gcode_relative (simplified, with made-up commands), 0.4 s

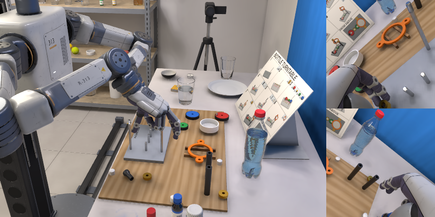R 500 -240 212, 0 0 -100, 100 -4 0, 96, tips 15 -12 123, 24 105 124, 6 106 125, -10 40 66, -22 39 60. L 436 69 64, 0 0 -100, -99 10 0, 10, tips 16 -35 125, 24 -59 126, 6 -59 125, -10 -43 56, -22 -42 51. Camera 632 -1004 689, -13 88 -46, 99 14 0

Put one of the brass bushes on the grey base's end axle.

T2 G91 G1 X0.3 Y-0.1 Z-8.7 A0.0 B0.0 C0.0 S0.0
